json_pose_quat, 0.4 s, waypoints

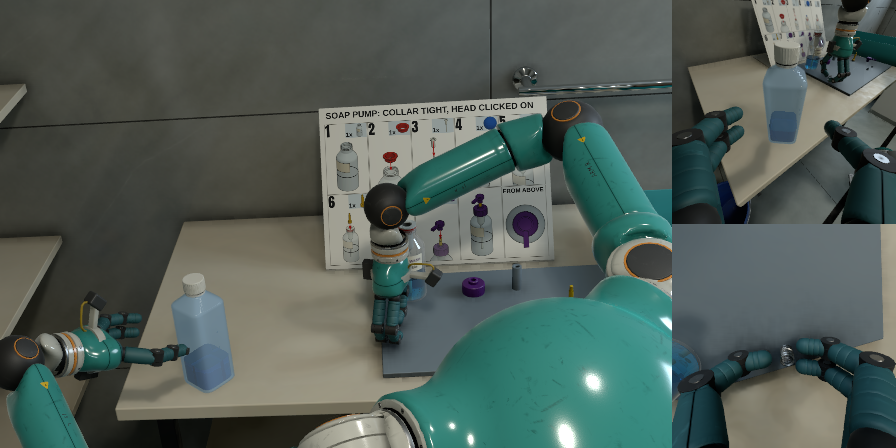R 515 -146 815, -1 0 -100, -60 80 0, 23, tips 0 -21 129, 12 20 131, -12 19 130. L 608 229 931, 22 -90 -37, -97 -23 -1, 90, tips 0 54 145, 12 -53 147, -12 -53 146. Base. Camera -578 674 1768, 73 -48 -48, -58 -81 -7
{"right": {"position": [0.515, -0.146, 0.815], "rotation": [0.004, 0.314, -0.949, 0.000], "gripper": 0.023, "thumb": [0.000, -0.021, 0.129], "index": [0.012, 0.020, 0.131], "middle": [-0.012, 0.019, 0.130]}, "left": {"position": [0.608, 0.229, 0.931], "rotation": [0.343, 0.649, -0.516, 0.442], "gripper": 0.090, "thumb": [0.000, 0.054, 0.145], "index": [0.012, -0.053, 0.147], "middle": [-0.012, -0.053, 0.146]}, "base": [0.000, 0.000, 0.000]}

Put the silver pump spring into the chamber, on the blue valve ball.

{"right": {"position": [0.512, -0.145, 0.817], "middle": [-0.012, 0.018, 0.130]}, "left": {"gripper": 0.091, "thumb": [0.000, 0.055, 0.146]}}
